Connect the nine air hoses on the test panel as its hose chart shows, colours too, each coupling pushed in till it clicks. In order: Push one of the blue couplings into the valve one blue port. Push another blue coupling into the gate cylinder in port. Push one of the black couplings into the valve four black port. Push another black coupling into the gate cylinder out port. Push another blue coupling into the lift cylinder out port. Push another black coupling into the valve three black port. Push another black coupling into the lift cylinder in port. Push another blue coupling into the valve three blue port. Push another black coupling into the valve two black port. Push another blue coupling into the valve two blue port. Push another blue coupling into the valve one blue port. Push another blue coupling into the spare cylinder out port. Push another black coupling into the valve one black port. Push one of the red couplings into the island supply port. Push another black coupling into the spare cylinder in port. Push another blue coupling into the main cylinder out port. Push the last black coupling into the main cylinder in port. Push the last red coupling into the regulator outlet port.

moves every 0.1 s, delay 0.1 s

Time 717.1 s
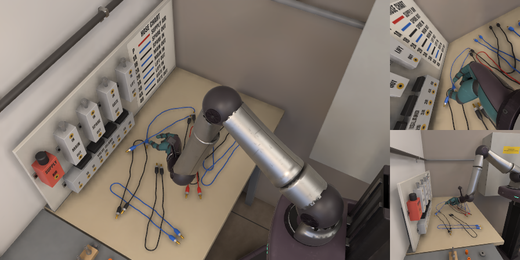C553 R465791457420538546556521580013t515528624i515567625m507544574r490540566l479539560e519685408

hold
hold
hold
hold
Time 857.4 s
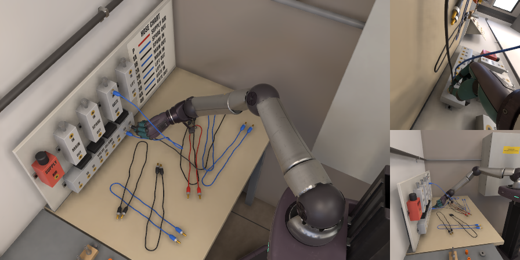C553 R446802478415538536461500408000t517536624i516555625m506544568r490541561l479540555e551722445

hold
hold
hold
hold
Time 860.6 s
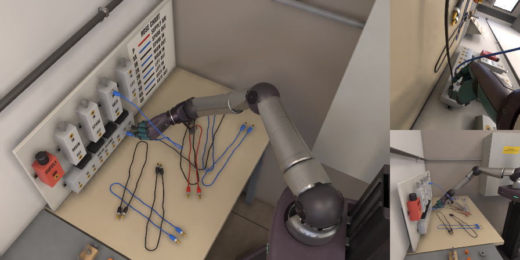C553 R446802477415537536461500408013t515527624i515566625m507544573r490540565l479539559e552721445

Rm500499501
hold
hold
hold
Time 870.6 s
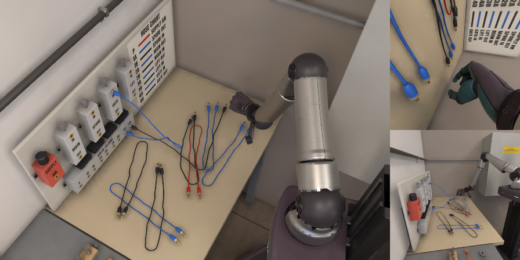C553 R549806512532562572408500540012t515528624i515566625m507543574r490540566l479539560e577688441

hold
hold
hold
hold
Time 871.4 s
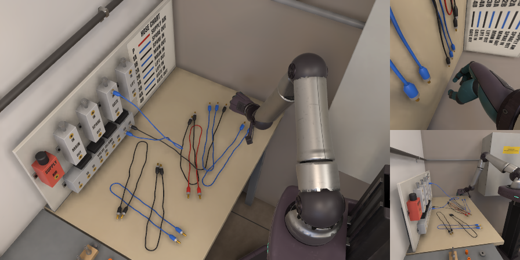C553 R549806512532562572408500540012t515528624i515566625m507543574r490540566l479539560e577688441

hold
hold
hold
hold
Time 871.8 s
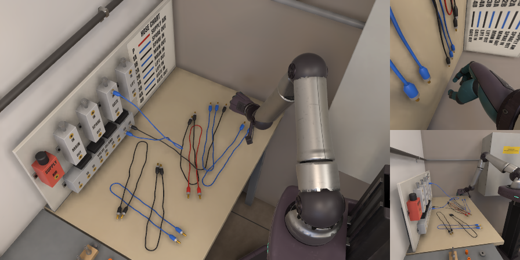C553 R549806512532562572408500540012t515528624i515566625m507543574r490540566l479539560e577688441

hold
hold
hold
hold
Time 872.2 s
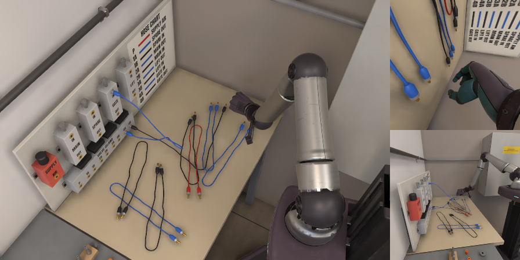C553 R549806512532562572408500540012t515528624i515566625m507543574r490540566l479539560e577688441

hold
hold
hold
hold
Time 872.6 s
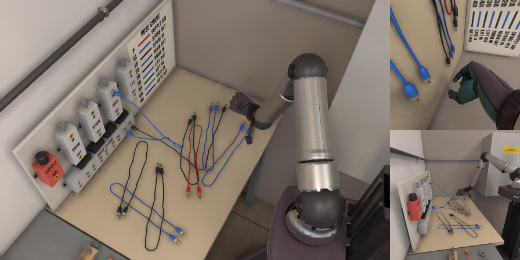C553 R549806512532562572408500540012t515528624i515566625m507543574r490540566l479539560e577688441

hold
hold
hold
hold
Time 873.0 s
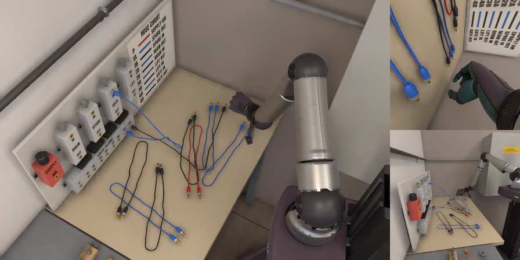C553 R549806512532562572408500540012t515528624i515566625m507543574r490540566l479539560e577688441

hold
hold
hold
hold
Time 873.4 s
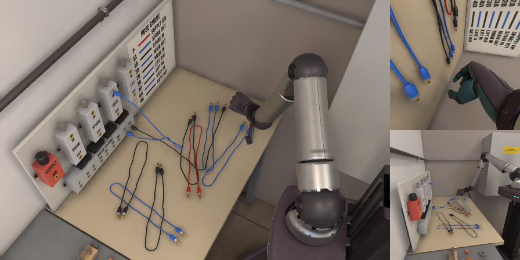C553 R549806512532562572408500540012t515528624i515566625m507543574r490540566l479539560e577688441

hold
hold
hold
hold
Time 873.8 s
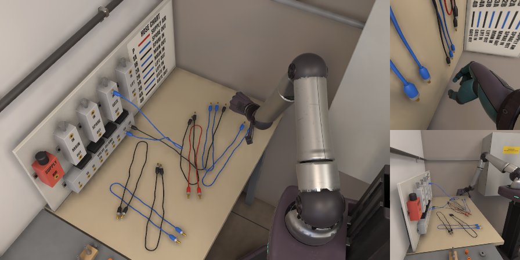C553 R549806512532562572408500540012t515528624i515566625m507543574r490540566l479539560e577688441

hold
hold
hold
hold
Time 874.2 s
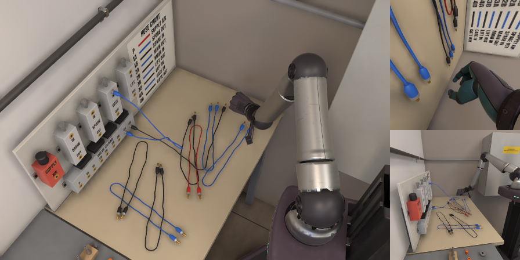C553 R549806512532562572408500540012t515528624i515566625m507543574r490540566l479539560e577688441

hold
hold
hold
hold
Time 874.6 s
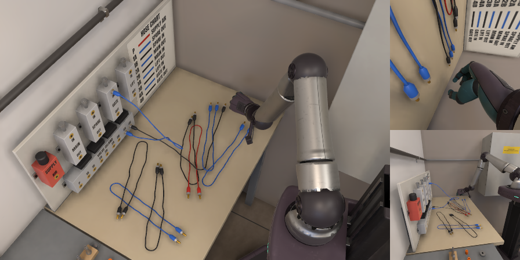C553 R549806512532562572408500540012t515528624i515566625m507543574r490540566l479539560e577688441

hold
hold
hold
hold
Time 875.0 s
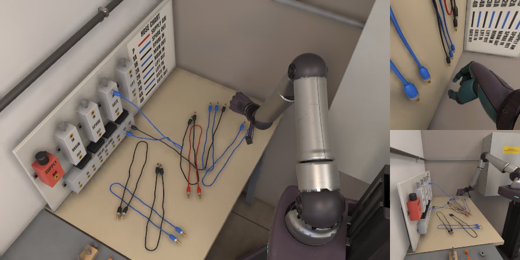C553 R549806512532562572408500540012t515528624i515566625m507543574r490540566l479539560e577688441

R488500500501499500500
R474501501501498500500e488506502
R459506503500495500500
R452512504500493500500
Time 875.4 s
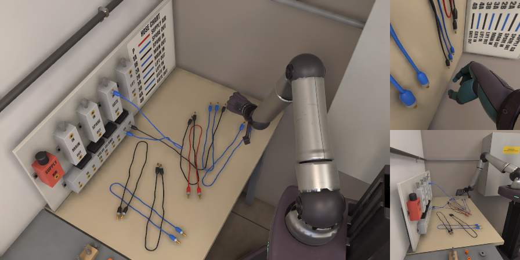C553 R545806512531561573408500539012t515528624i515566625m507543574r490540566l479539560e575689441

R458520503500493500500
R469526501500494500500
R483524500
R492518499
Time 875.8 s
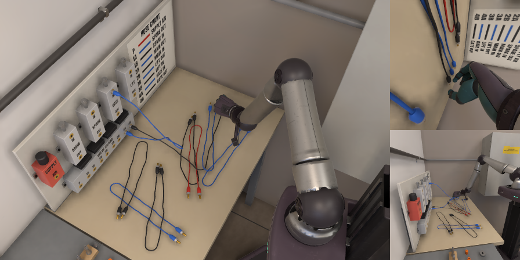C553 R532812513526562574405501533012t515528624i515566625m507543574r490540566l479539560e569695443

hold
Rt500500501
hold
hold
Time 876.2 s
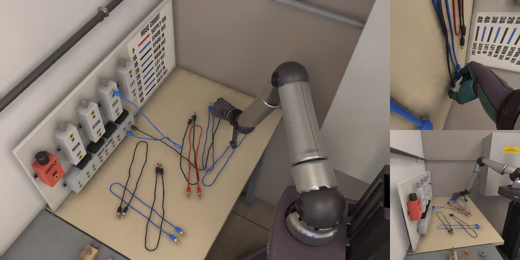C553 R531816513525562575405500531012t515528624i515565625m507543574r490540566l479539560e568699444

Rt501507498i501494499m500500498r500500499l500500499
Rt502511497i502489498m500500497r500500497l501500497
Rt501508498i501492498m500500497
Rt500502500i500497499m500500497r500500497
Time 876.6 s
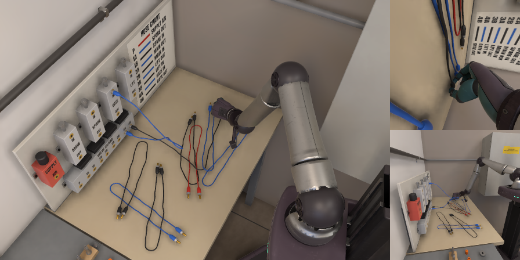C553 R531816514525561575405500531003t515535623i516561624m507543572r490540564l479539558e567699444

Rt500495502i500503501m500500497r500500497l500500498
Rr500501498l500501499
Rt500496501m500500501r500500501l500500501
Rt500497500i499503501m499500503
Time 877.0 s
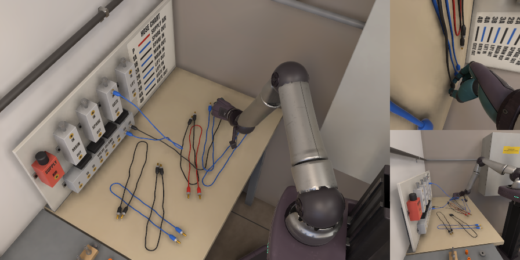C553 R531815513525561575405500531007t515531624i516562625m507543569r490541561l479540556e567699444

Rr500500503l500500502
hold
R501501498500497500500t501505499i501497499m500500501
R500501496500491500500t501510498i501493498m500500499r500500498l500500499
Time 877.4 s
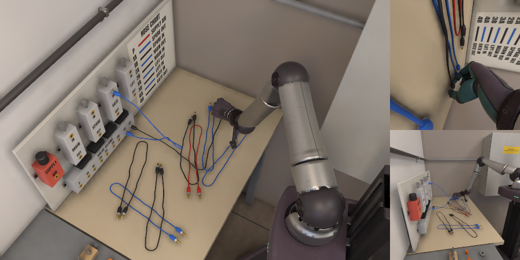C553 R531816513525561575405500531009t514529624i515562625m506543572r490541564l479540558e567699444

R500501495500488500500t502513497i502489497m500500497r500500497l501500498
hold
R501501495t501508498m500500497r500500497l501501498
Rt501508498m500500497l500501498
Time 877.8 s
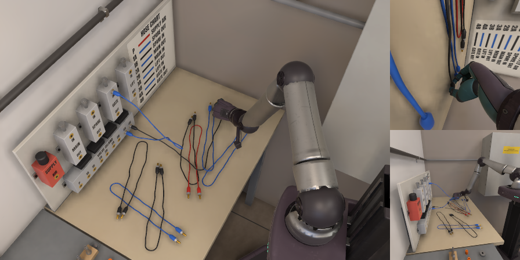C553 R530816513517561577402500522002t515535623i516559624m506543569r490541562l479540556e571700445

Ri501491497m500500497r500500497l500500498
R500501497499499500500t501509497m500500497r500501497l500500498
hold
Rm500501497r500501498l500501498
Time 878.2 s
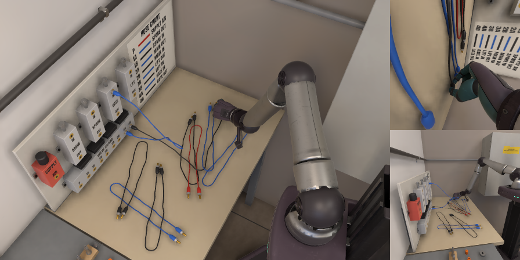C553 R530816513516561578402500521001t515535623i516559624m506543565r490541558l479540553e572700445

hold
hold
Rm500501499r499501499l500501499
hold
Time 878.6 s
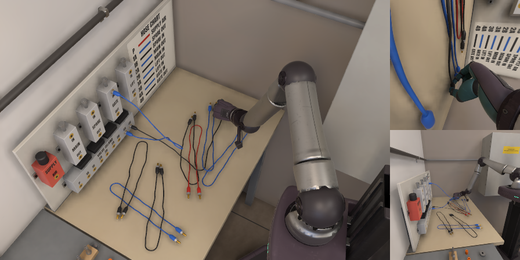C553 R530816513516561577402500520002t515535623i516559624m506544563r490542557l478541552e573700445

hold
hold
hold
hold
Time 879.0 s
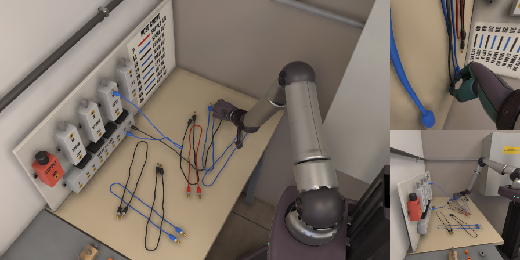C553 R530816513516561577402500520002t515535623i516559624m506545563r490542556l478542551e573700445

hold
hold
hold
hold
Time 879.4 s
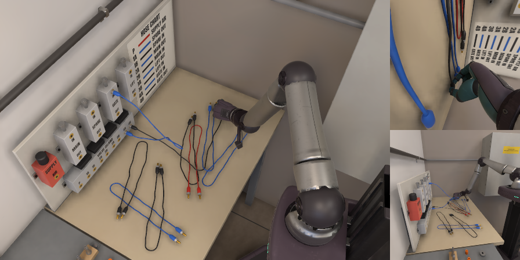C553 R530816513516561577402500520002t515535623i516559624m506545563r490542556l478542551e573700445

hold
hold
hold
hold
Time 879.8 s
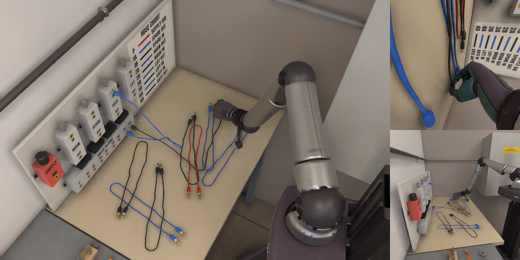C553 R530816513516561577402500520002t515535623i516559624m506545563r490542556l478542551e573700445

hold
hold
hold
hold
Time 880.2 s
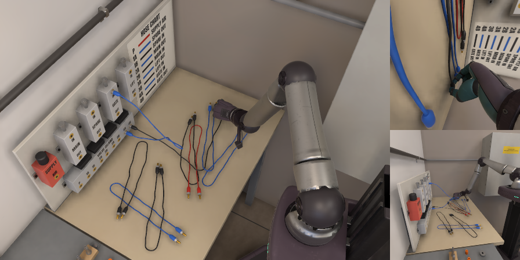C553 R530816513516561577402500520002t515535623i516559624m506545563r490542556l478542551e573700445

hold
hold
hold
hold
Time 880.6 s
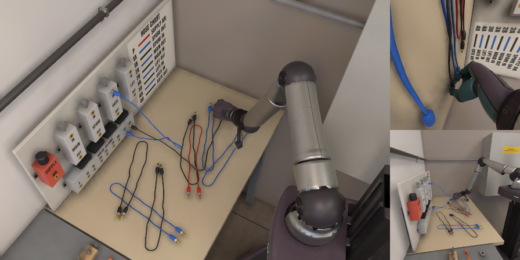C553 R530816513516561577402500520002t515535623i516559624m506545563r490542556l478542551e573700445

hold
hold
hold
hold
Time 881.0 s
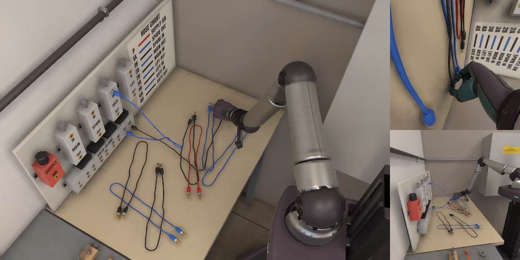C553 R530816513516561577402500520002t515535623i516559624m506545563r490542556l478542551e573700445

hold
hold
hold
hold
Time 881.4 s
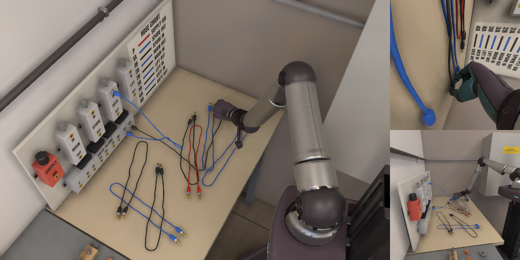C553 R530816513516561577402500520002t515535623i516559624m506545563r490542556l478542551e573700445

hold
hold
hold
hold
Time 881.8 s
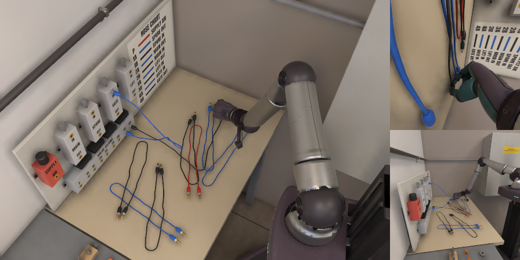C553 R530816513516561577402500520002t515535623i516559624m506545563r490542556l478542551e573700445

hold
hold
hold
hold
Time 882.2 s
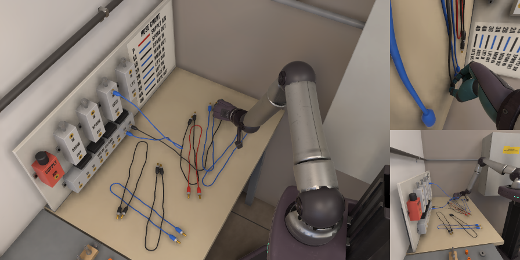C553 R530816513516561577402500520002t515535623i516559624m506545563r490542556l478542551e573700445

hold
hold
hold
hold
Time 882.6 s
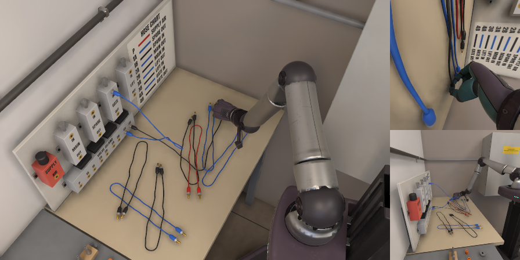C553 R530816513516561577402500520002t515535623i516559624m506545563r490542556l478542551e573700445

hold
hold
hold
hold
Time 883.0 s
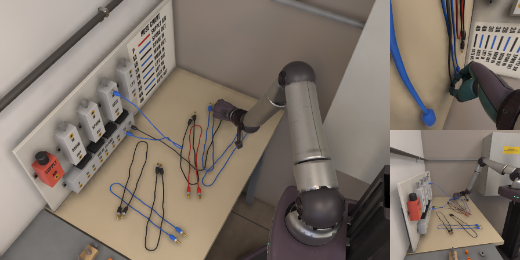C553 R530816513516561577402500520002t515535623i516559624m506545563r490542556l478542551e573700445

hold
Rt502509497
hold
hold
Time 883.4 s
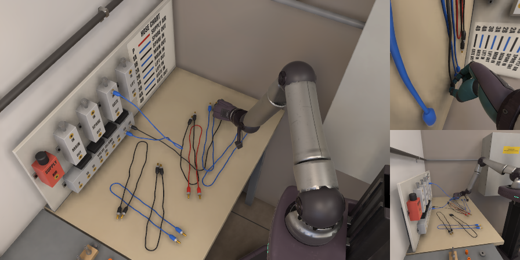C553 R530816513516561577402500520002t515535623i516559624m506545563r490542556l478542551e573700445

hold
hold
hold
hold
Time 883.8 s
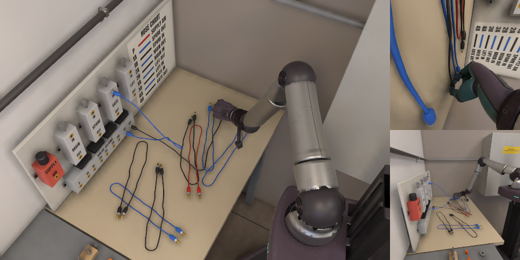C553 R530816513516561577402500520002t515535623i516559624m506545563r490542556l478542551e573700445

hold
hold
hold
hold
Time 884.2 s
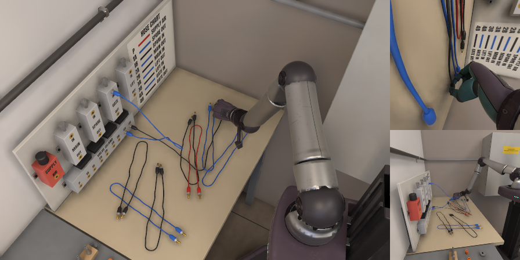C553 R530816513516561577402500520002t515535623i516559624m506545563r490542556l478542551e573700445

hold
hold
hold
hold
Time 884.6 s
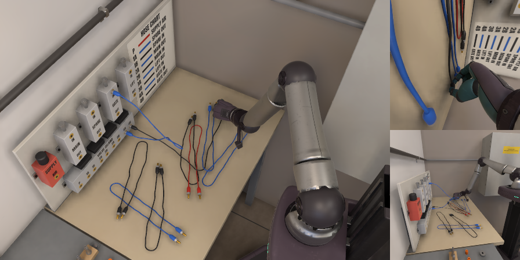C553 R530816513516561577402500520002t515535623i516559624m506545563r490542556l478542551e573700445

R498490496500499500500e505493498
R495479493501497500500t502512497i502488496r500501500
R484467484503490500500i502487496
R473462475504484499500t501508498i501492498
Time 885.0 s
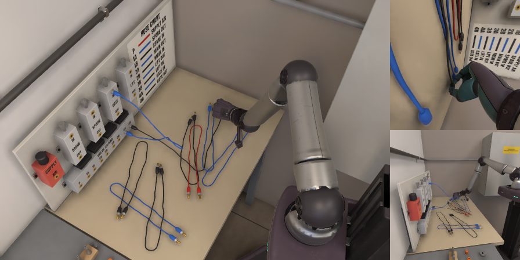C553 R529813512515561578402500519002t516535624i516559624m506545563r490543556l478542551e573698445

R463466467505478499500t501504499i500496499
R457471465504475500500m500500501
R454476465503474500500t501505498i501493498e507487494
R453478467502473501500t501507498i501491497e508490496
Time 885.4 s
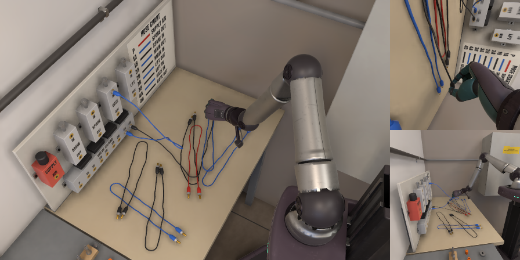C553 R518802502497557582400500497003t516535624i516560625m506545563r490543556l478542551e574690441

R452477469501473501500t501509497i502490496e508491496
R452476471500473500500t501511497i502489496e507492496
R451475473499473500500t501513496i502488496
R451473474499473499500m500500499
